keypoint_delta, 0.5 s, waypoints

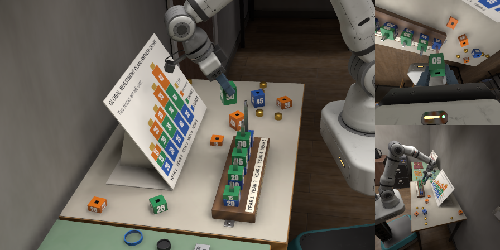R 52 639 1166, 48 87 10, -21 0 98, 35. Base. Camera 861, -5 54 84, 100 8 0

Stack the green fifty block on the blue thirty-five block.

R546495536484499482517499413 B500500500
